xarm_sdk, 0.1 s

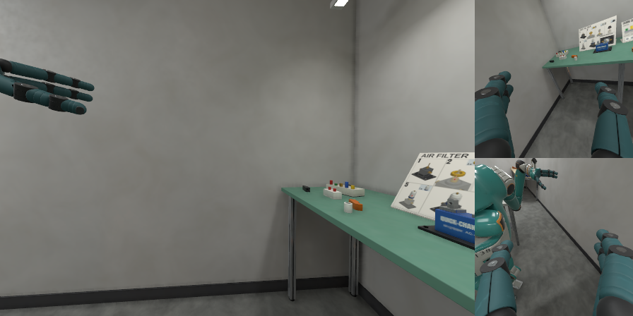R 402 -54 364, -28 91 -32, 91 36 22, 126, tips 0 -75 146, 12 74 147, -12 74 147. L 183 466 357, 99 -7 -14, -12 -89 -43, 126, tips 0 75 145, 12 -74 147, -12 -74 147. Base. Head 44 1. Camera 173 64 256, 72 70 -2, 70 -72 0
right.set_servo_cartesian([401.7, -54.0, 363.8, 144.9, -67.1, 144.3])
right.set_gripper_position(850)
right.move_thumb(0.0, -74.9, 145.6)
right.move_index(11.5, 73.6, 146.7)
right.move_middle(-11.5, 73.6, 146.7)
left.set_servo_cartesian([183.5, 465.7, 357.0, -107.4, -63.0, -78.4])
left.set_gripper_position(850)
left.move_thumb(0.0, 75.1, 145.4)
left.move_index(11.5, -74.1, 146.5)
left.move_middle(-11.5, -74.1, 146.5)
base.move(0.0, 0.0, 0.0)
head.move(44.0, 1.2)

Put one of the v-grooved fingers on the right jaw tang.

right.set_servo_cartesian([402.0, -54.7, 363.8, 144.9, -67.1, 144.3])
left.set_servo_cartesian([183.9, 464.9, 357.3, -107.4, -63.0, -78.5])
base.move(26.9, 33.9, -4.2)
